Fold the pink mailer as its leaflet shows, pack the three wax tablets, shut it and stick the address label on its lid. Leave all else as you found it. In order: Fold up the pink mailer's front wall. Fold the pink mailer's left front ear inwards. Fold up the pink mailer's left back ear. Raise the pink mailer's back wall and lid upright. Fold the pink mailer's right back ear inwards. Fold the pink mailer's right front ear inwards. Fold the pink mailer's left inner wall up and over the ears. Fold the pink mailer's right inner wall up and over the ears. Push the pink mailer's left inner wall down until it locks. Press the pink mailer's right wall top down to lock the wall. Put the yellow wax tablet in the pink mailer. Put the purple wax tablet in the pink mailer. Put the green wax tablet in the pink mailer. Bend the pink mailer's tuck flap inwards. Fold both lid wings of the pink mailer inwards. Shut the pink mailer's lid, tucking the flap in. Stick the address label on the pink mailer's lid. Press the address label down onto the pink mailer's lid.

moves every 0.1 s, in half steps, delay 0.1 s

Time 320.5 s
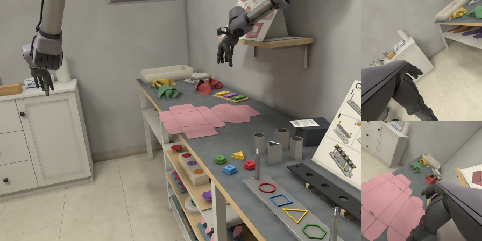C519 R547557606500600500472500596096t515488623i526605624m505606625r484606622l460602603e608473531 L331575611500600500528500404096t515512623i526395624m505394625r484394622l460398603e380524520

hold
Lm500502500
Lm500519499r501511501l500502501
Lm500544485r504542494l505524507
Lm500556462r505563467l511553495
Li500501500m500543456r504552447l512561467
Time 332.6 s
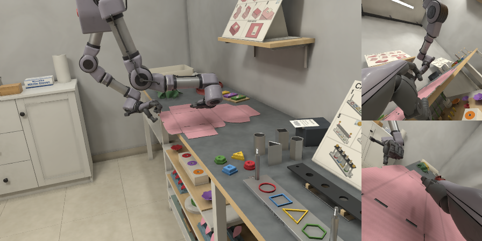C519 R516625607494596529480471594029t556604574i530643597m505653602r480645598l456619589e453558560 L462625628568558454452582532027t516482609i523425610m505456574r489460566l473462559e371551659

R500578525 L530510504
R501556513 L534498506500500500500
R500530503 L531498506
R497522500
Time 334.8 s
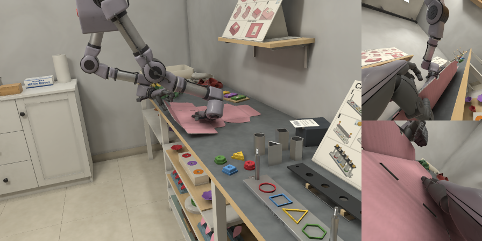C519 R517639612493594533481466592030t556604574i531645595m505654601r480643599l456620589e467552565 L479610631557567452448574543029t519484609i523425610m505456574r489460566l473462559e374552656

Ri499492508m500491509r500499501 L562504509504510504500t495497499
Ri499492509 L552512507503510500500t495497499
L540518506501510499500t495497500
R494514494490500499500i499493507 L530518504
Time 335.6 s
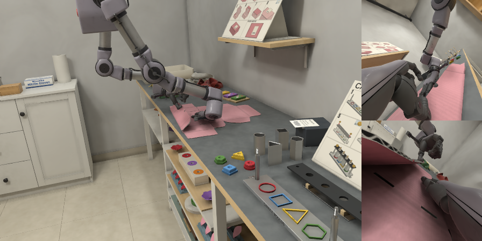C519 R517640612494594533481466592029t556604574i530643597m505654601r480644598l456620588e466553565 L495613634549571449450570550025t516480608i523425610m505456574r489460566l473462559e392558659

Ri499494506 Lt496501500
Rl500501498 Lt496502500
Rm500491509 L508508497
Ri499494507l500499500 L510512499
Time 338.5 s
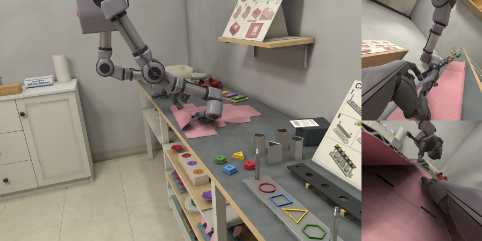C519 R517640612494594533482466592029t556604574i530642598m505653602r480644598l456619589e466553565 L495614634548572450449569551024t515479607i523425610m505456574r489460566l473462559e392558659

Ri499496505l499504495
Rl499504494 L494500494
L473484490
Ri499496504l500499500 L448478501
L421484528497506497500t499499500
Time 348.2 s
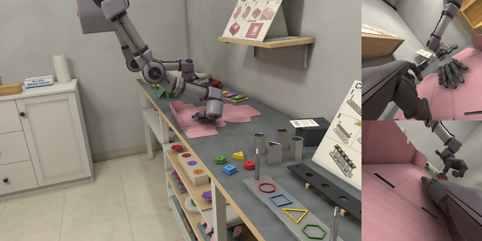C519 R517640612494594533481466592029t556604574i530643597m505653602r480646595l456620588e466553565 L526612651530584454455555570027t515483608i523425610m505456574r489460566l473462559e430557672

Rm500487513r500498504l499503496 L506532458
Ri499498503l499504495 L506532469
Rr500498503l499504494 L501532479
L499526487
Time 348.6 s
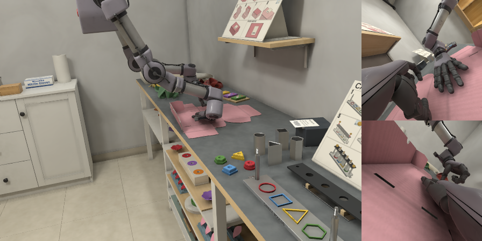C519 R517640612494594533481467592030t556604574i530643597m505654601r480646596l456620588e466553565 L528618642530584454455555570027t515483608i523425610m505456574r489460566l473462559e434556666

Rl500499500 L499516493
Rr500500499 L499508496
Rr500501499
Rm500486513r500500499l499503496
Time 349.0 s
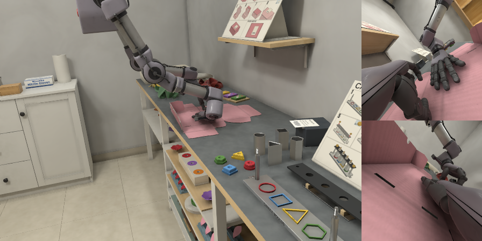C519 R517640612494594533481467592030t556604574i530644597m505654602r480645597l456619589e466553565 L528622640530584454455555570027t515483608i523425610m505456574r489460566l473462559e437556666

Rr500499501l499504495
Rl499504494 L496498507501500501500
Rm500486513l499503496 L491484540510500507500
Rl500499500 L487472575521500513500
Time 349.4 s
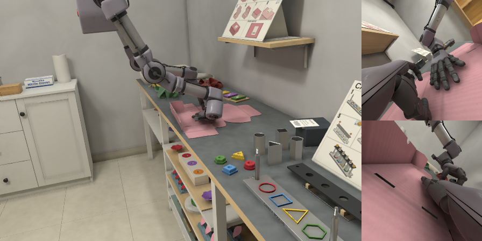C519 R517640612494594533481467592030t556604574i530644597m505654601r480645597l456621587e466553565 L528621641529584455454554571027t515483608i523425610m505456574r489460566l473462559e436556666

Ri499497503 L484482595533500521500
Rr500499501l500499501 L484502598541500527500
Ri499497502m500486513l499503496 L487520592541500527500
Rl499504495 L489532579537500523500
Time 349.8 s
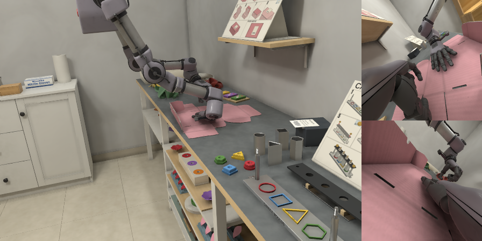C519 R517640612494594533481467592029t556604574i530643597m505653602r480645597l456619590e466553565 L524619662515596477448527581027t515483608i523425610m505456574r489460566l473462559e433556670

Rl499504494 L490540549524500516500
Ri499496504l499503495 L493540518510500507500
Ri499497503l500499500 L497528503
L499516499
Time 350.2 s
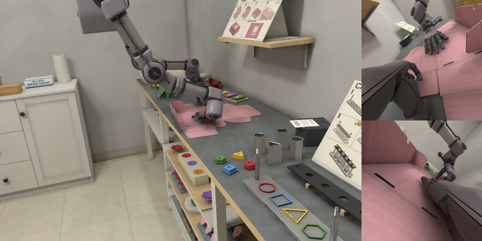C519 R517640612494594533481467592029t556604574i530643597m505654602r480645597l456621587e466553565 L522627671506599491446511583027t515483608i523425610m505456574r489460566l473462559e438555672

Rl500499501 L497510497
Rl499503496 L497508497
Ri499498503l499504495
Rl499504494 Lt500500501
Rl499503496
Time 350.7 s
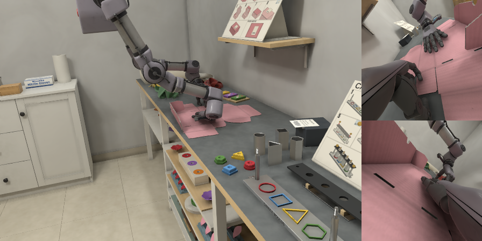C519 R517640612494594533481467592029t556604574i530643596m505653602r480645597l456620588e466553565 L523629671506599491446511583027t516483608i523425610m505456574r489460566l473462559e439554672

Ri499497504r500499501l500499500
hold
Ri499498503m500486514l500499501 L497504494
Rr500499502l499503495 L497504489
Rl499504495 L497504486
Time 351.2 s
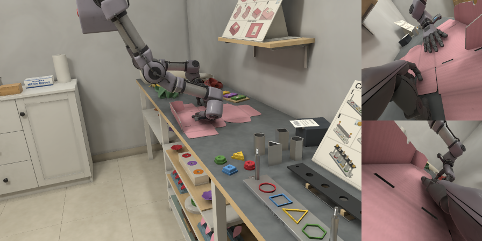C519 R517640612494594533481466592029t556604574i530643597m505653602r480644597l457619590e466553565 L523629671506599491446510583027t516483608i523425610m505456574r489460566l473462559e439554672

Rl499504494 L497504486
Rm500486513r500500501l499503496 L497504489t500499501
Ri499498502r500499501l500499500 L497502489
Rr500498503 L497498492497500497500
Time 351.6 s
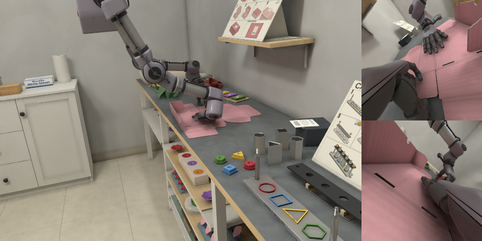C519 R517640612494594533481466592030t556604574i530643597m505654602r480645597l456621587e466553565 L523629669506599491446510584028t515483608i523425610m505456574r489460566l473462559e439555670

Rr501495505l500499501 L496492496493500496500
Rr500500499l499503495 L496486499487500493500
Rl499504494 L497480497484500490500
Rl499504494 L496476496480500489500t501497499
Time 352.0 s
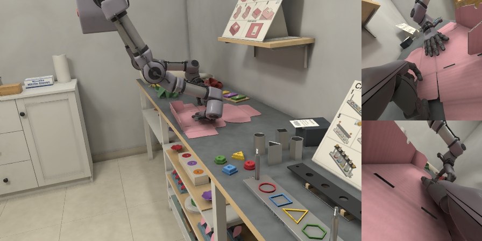C519 R517640612494594533481466592029t556604574i530643597m505653602r480644598l457619590e466553565 L523627668509599487446516583028t514484609i523425610m505456574r489460566l473462559e437555671

Rl499503496 L497474494479500487500
Rr500499501 L497482494484500490500t502496499
Rl500499501 Lt502496499
hold
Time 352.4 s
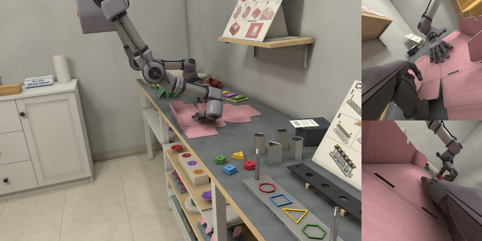C519 R517640612494594533481466592029t556604574i530643597m505653602r480645597l456621588e466553565 L523622667517595475449530580029t514484609i523425610m505456574r489460566l473462559e434556675

Rr500499502 Lt502495499
Rl499503496
Ri499498503l499504495 L497496494494500497500
Rr500499501l499504494 L499488493489500494500t503495499
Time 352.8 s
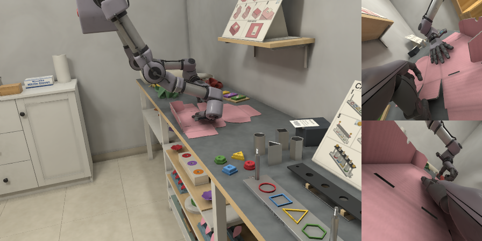C519 R517640612494594533481466592029t556604574i530643597m505653602r480645598l456619589e466553565 L523621667517595474449531580029t515484608i523425610m505456574r489460566l473462559e433556676

Rl499503496 L499480490483500492500t503494499
Ri500499501r500500499l500499500 L499474487482500490500
Rr500499501 L497472480480500489500
Rl500499501 L499472473480500489500
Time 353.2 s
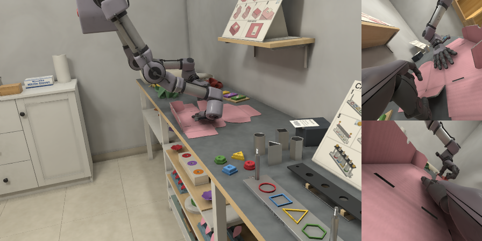C519 R517640612494594533481466592029t556604574i530643597m505653602r480645597l456620588e466553565 L524617666523591465451542577025t516481608i523425610m505456574r489460566l473462559e432556678

Rl499503496 L501480465484500490500t500499500
Ri499498502l499504495 L504486459487500493500
Rl499504494 L506494452t500501501
Rl499503496 L507500451t500501501
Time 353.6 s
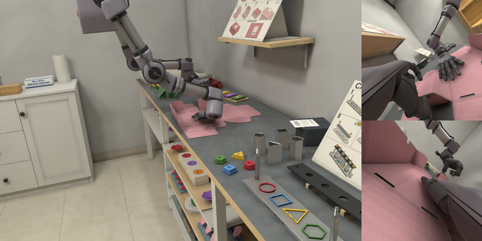C519 R517640612494594533481467592029t556604574i530644597m505654602r480645597l456620588e466553565 L525612659529584455455554571024t517479607i523425610m505456574r489460566l473462559e430556677

Rl500499500 L507510448
Rm500486513 L506518449
Rl500499501 L504526453t499500500
Rl499503496 L506530458t499499499
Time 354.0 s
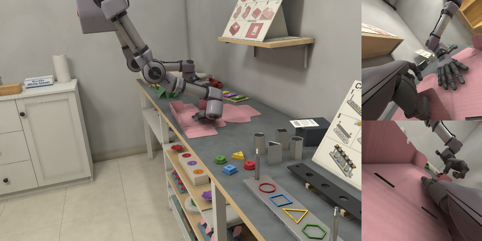C519 R517640612494594533481467592029t556604574i530643597m505654602r480645597l456619589e466553565 L527613648529584454455555571025t517480608i523425610m505456574r489460566l473462559e432557670

Ri499498503l499504495 L504534467
Rl499504494 L501532476
Ri499497503l499503496 L499526487
Ri499499501l500499500 L499516493t501500500
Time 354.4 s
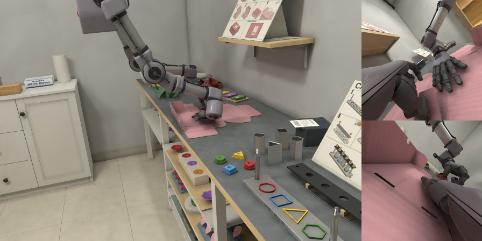C519 R517640612494594533481467592030t556604574i530644597m505654602r480645597l456621588e466553565 L528620641529584454455555571024t515479607i523425610m505456574r489460566l473462559e436556666

L497508497
Ri499497503l500499501
Rl499503496
Rl499504495 Lt501499500
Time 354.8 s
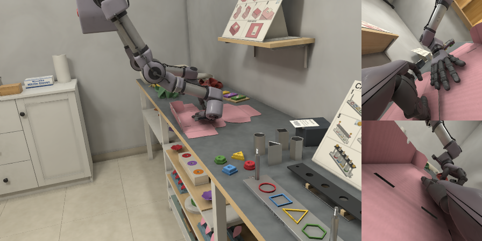C519 R517640612494594533481467592029t556604574i530643597m505653602r480645597l456619590e466553565 L528622640529584454455554571024t516479607i523425610m505456574r489460566l473462559e437556666

Rm500486513l499504494 L497500500t500497501i500502500
Rl499503496 L497486508506500503500t500496501i500505500
Rl500499500 L497472520513500507500
L497470531517502511500i500505500
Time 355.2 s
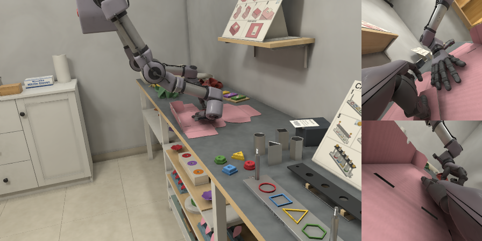C519 R517640612494594533481466592029t556604574i530643597m505653602r480645597l456621587e466553565 L528620642528586457454552572019t516476608i523428610m505456574r489460566l473462559e436556665

Rl500499501 L499478538521506513500i500505500
Rl499503495 L499492541523510511500i500505500
Rl499504495 L500500542523512511500t500499500i500505500
Rl499504494 L501506544523514514500t500498500i500505500
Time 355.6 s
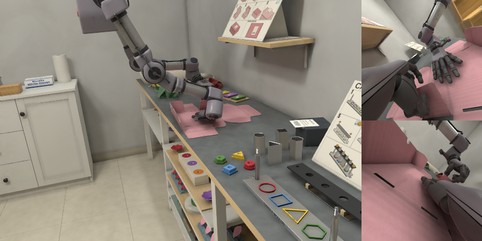C519 R517640612494594533481466592029t556604574i530643597m505653602r480645598l456619589e466553565 L527617650518593469454536581015t516475608i523434610m505456574r489460566l473462559e436556665

Rl499503496 L500508540521514513500t500497500i500505500
Rl500499500 L500504523513508507500t499497500i499505500
Ri499497504 L497502508506504503500t499497500i499505500
Rl500499501 Lt500497500i500505500
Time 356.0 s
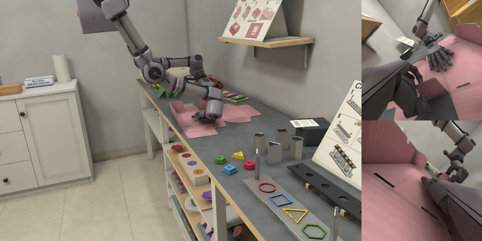C519 R517640612494594533481466592029t556604574i530643597m505653602r480645598l456619589e466553565 L527617658510597479459523588009t516472608i522440610m505456574r489460566l473462559e442554667

Ri499497503l499503495 Lt500496500i499505500
Rl499504495 Lt500496500i499505500
R492512494l499504494 Lt500496500i500505500
R492502494l499503496 Lt500496500i499505500
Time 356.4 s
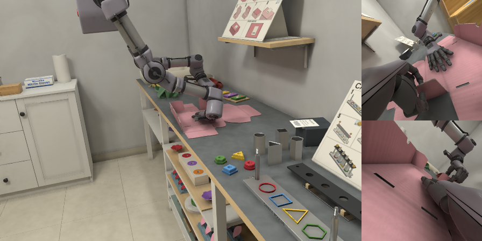C519 R517640612494594533481467592029t556604574i530643597m505653602r480645598l456620588e466553565 L527618657510597480459523588002t515468608i521446610m505456574r489460566l473462559e442554667

R492490494i499497504l500499500 Lt500496500
R492486494i499499502 Lt500496500
R490486493492498500500i500501499r500501499l500499501 Lt500501500i500501499
R475488486490494499500i500502497m500491508l499504495 Lt501495497i500506496m500500499r500500499l500500499
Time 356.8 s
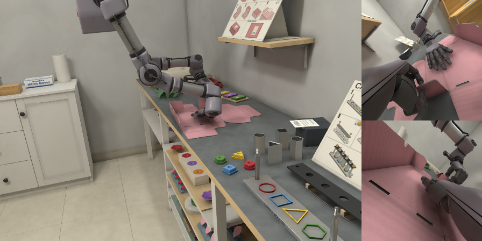C519 R516637612494595531481469593025t556604574i530641600m505647608r480644598l457618590e462554565 L527618657509597480459523588000t515464609i521449610m505456574r489460566l473462559e442554667

R456488479489492497500i500502497m500491507 Lt501490494i499511492m500500497r500500497l500500497
R443490475487490499500i500502498m500494505l499504495 Lt502485492i499513490
R445492476489490500500m500497503 Lm500500497r500500497
R465504484492492500500m500499501 Lt503485493i499513491m500500497r500500497l500500498
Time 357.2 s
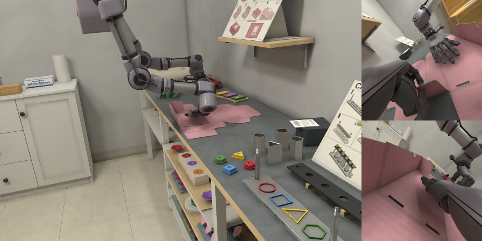C519 R508634607494597524476475594024t556604574i530643597m505642613r480645597l456620588e451558564 L527618657509597479459523588000t515464608i521451609m505456572r489460564l473462557e442554667

R483518492m500501499 Lm500500497l500500498
R494528497m500502499 Lm500500497r500500497l500500498
R494530497m499500500 Li499514490m500500497r500500497l500500498
R496522499m500500501 L494498500500502500500
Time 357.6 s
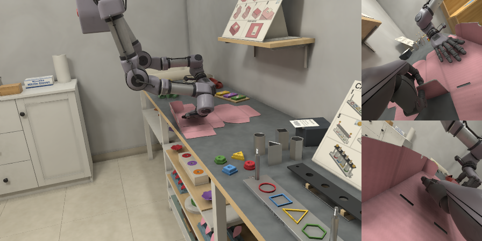C519 R505637606494597523474476593029t556604574i530643597m505653602r480645597l456620588e449558564 L527617657510597480459523588000t515463608i521451610m505456567r489460560l473462554e442554667

R496514499m500497503 L487492499497504500500m500500497r500499497l500499498
Rm500496504 L479488496496508499500
Rm500493507 L472486494496510496500t503485492m500500497l500499498
Ri500498502m500495505r500499501 L465484493499508487500m500499498r500499499
